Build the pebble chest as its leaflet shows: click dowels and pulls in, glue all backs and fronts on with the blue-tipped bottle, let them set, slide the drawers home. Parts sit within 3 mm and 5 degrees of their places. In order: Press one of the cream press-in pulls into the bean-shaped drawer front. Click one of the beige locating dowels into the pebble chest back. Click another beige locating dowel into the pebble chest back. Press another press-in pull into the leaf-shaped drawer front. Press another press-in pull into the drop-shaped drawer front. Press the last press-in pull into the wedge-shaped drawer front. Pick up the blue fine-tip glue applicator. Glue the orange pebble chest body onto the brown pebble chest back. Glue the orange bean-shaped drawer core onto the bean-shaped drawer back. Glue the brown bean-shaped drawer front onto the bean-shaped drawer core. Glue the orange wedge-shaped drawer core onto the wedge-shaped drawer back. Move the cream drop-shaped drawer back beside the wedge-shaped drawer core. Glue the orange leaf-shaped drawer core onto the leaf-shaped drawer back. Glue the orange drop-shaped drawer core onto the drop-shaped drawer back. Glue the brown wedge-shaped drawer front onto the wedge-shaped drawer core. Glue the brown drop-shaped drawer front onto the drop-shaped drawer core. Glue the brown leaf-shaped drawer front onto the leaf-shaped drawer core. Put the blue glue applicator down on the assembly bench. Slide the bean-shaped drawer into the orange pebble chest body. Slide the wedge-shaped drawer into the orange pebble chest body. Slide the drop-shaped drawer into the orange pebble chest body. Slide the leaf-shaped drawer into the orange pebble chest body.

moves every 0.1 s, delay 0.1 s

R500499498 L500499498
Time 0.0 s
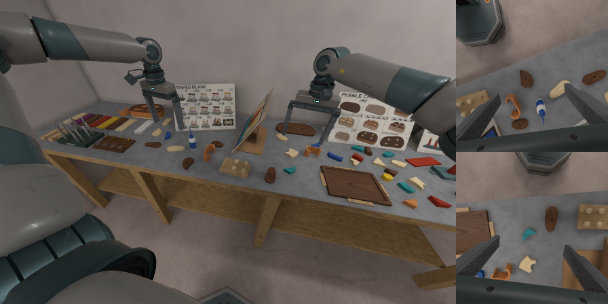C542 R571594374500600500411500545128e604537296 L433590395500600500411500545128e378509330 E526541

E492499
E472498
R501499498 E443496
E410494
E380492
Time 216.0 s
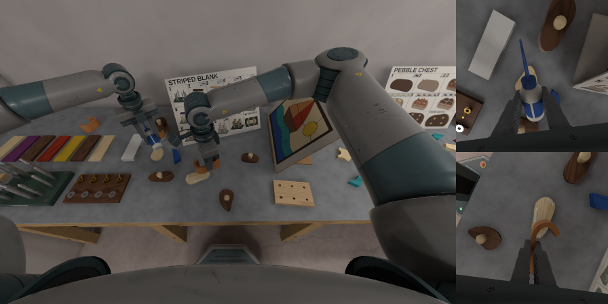C553 R478630331500600500460500592007e561546341 L416626363500600499580500560037e354555305 E500552

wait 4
L502498499
hold
hold
R493502495
R485505491e479501500
R475510487e468506500
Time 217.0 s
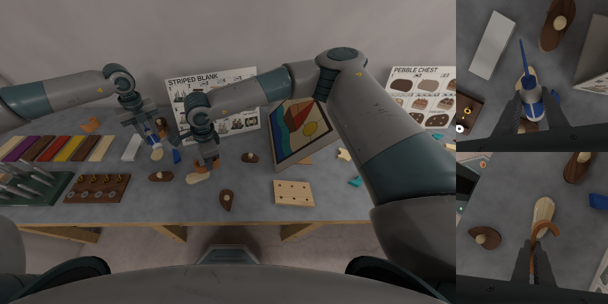C553 R477630330500600500460500592007e559547341 L416626363500600499580500560037e354555305 E500552

R470513485
R474516487
R483519490
R492518494 L502499499
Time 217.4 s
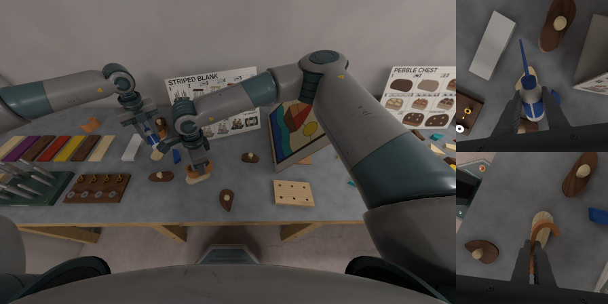C553 R469634327501600500460500592007e551548341 L416626363500600499580500560037e354555305 E500552

R497515497
R499511498
R500508499
R501505499
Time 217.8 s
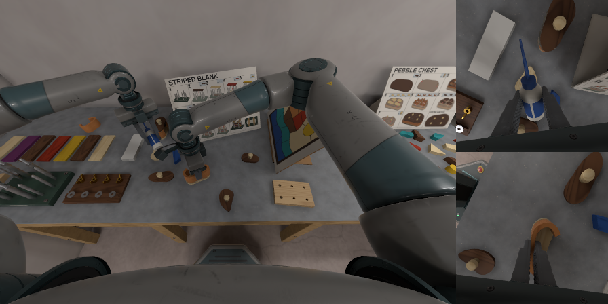C553 R467639326500600500460500592007e548552341 L416626363500600499580500560037e354555305 E500552

hold
hold
R502500499500500500515
hold
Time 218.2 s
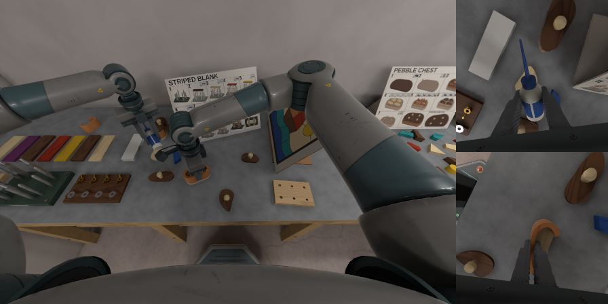C552 R467640326500600500460500592007e548553341 L416626363500600499580500560037e354555305 E500552

hold
hold
R501497499
R501487499
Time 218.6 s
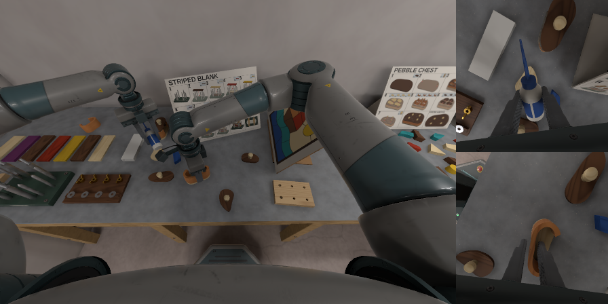C553 R467640325500600500460500592022e548553341 L416626363500600499580500560037e354555305 E500552

R501474499
R506455502500499500500
R512441504500498500500
R524431510500497500500
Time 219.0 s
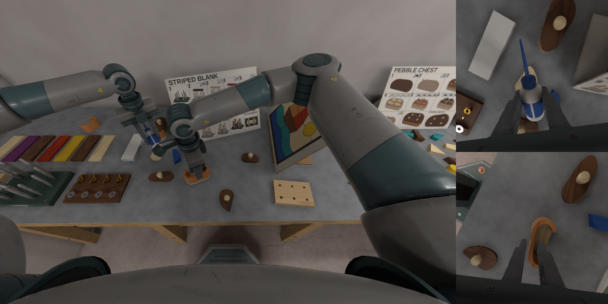C553 R467632326500600500460500592022e549549341 L416626363500600499580500560037e354555305 E500552

R534428514500496500500
R541426517500495500500
R543426518500494500540e547458490
R544426518500494499540e546459487
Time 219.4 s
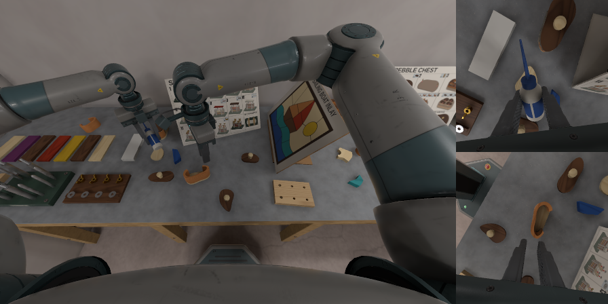C553 R477610331500600500456499590025e560536340 L416626363500600499580500560037e354555305 E500552

R544426518500494499540e544461485
R544427518500494499530e542464483
R545427519499494500500
R550432521499493500500
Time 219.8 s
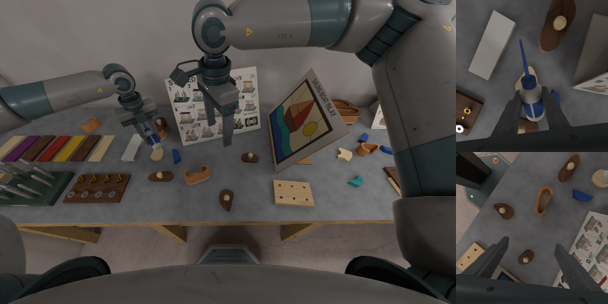C553 R493583337500600501449499586092e578520333 L416626363500600499580500560037e354555305 E500552

R555438524500493500500
R563450528500492499500
R570462530500491499500e549495480
R575475533500490499500e552493475
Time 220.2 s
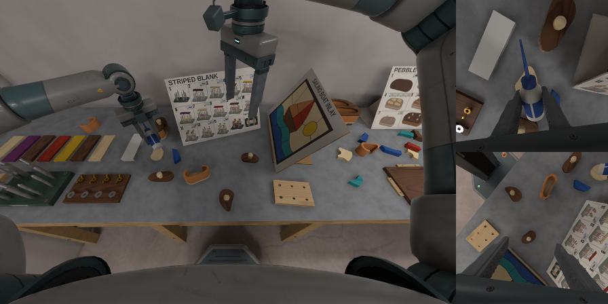C553 R508567345499600500443500582092e589516329 L416626363500600499580500560037e354555305 E500552

R579486534500490499500e553498474
R580493535500490499500e550501474
R581497535501490499500e546502474
R580498535501490499500e541505476
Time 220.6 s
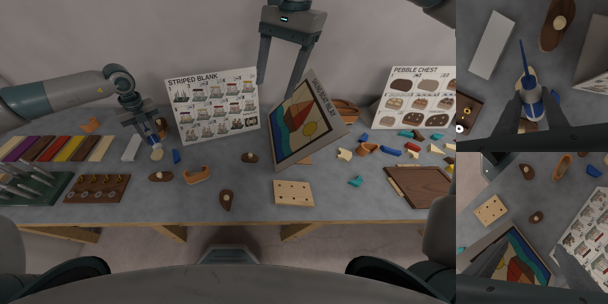C553 R532563356500600500434500575092e605514320 L415626363500600499580500560037e353555305 E500552

R580499535501490500500e536509479
R580499535500489500500e531506479
R580500535500489499500e526504481
R580500536501489499500e521506485
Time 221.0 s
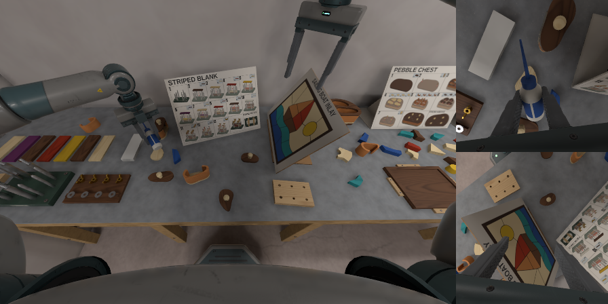C553 R557562367499600499426500567092e618516312 L415626363500600499580500560037e353555305 E500552

R580499536501490499500e516508490
R580499536501490499500e511510495
R580499536501490499500e505509500
R580500535501490499500e500507504
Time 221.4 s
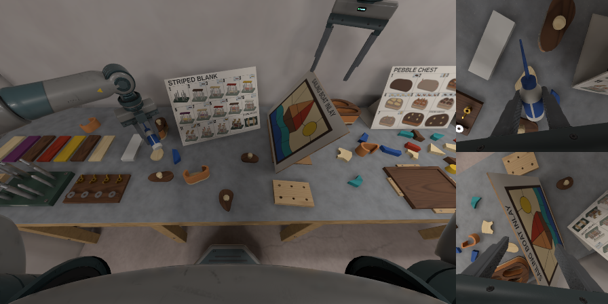C553 R586562380499600499418499557092e625519307 L415626363500600500580500560037e353555305 E500552

R579503535501490499500
R576513534501490498500
R569526531501491498500
R555546525501492498500
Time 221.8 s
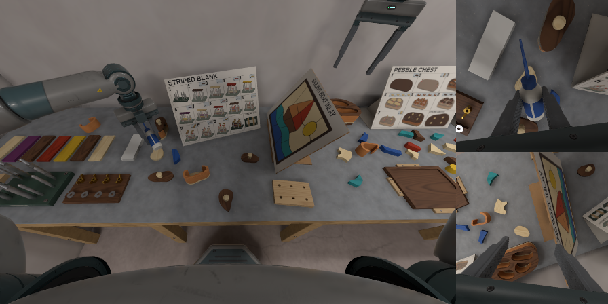C553 R608564389499600499412499548092e625521308 L415626363500600499580500560037e353555305 E500552

R540564518
R524577510501497499500
R512584505
R504586501
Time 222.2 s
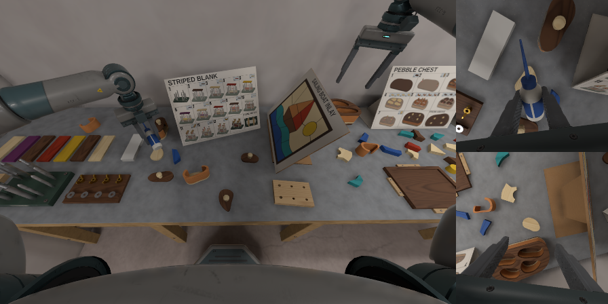C553 R620584395499600499410500543092e626530311 L415626363500600499580500560037e353555305 E500552

R501586499
R500585499
R500582499
R499573499
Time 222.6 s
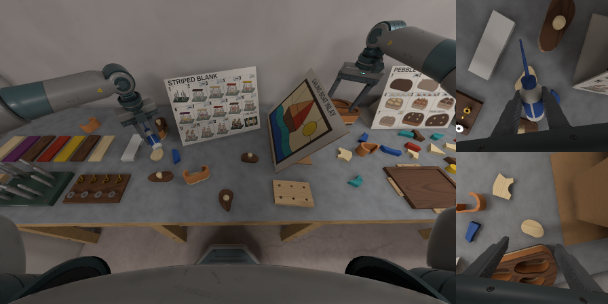C553 R621611395500600500410500543092e630543310 L415626363500600499580500560037e353555305 E500552

R499561498
R499545498
R499531498
R499517499
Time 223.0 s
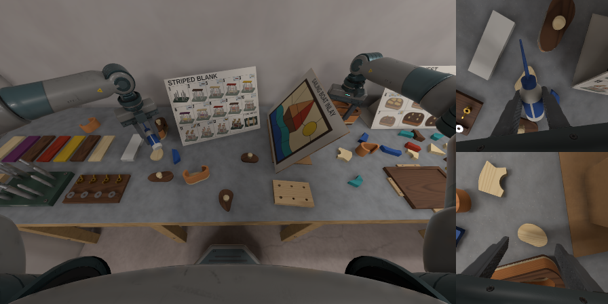C553 R621631395500600500410500543092e630553310 L415626363500600499580500560037e353555305 E500552

R499508499
hold
hold
hold
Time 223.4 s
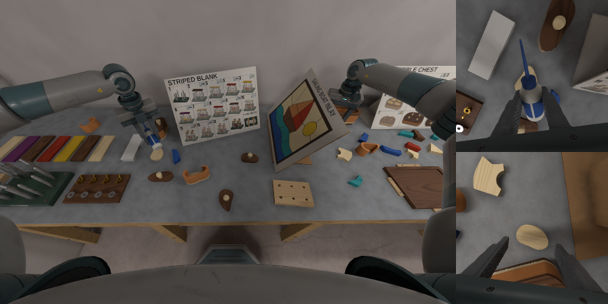C553 R621634395500600500410500543092e630556310 L415626363500600499580500560037e353555305 E500552

hold
hold
hold
R499498498
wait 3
R499508499500499500500
R499518500
R499528500
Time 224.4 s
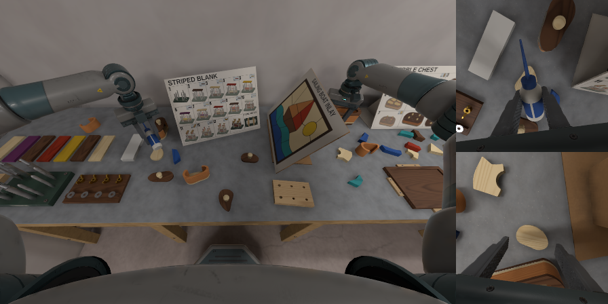C553 R621635395500600500410500543092e630556310 L415626363500600499580500560037e353555305 E500552

R500531500500499500500
R500528499
R500521498
R500512498
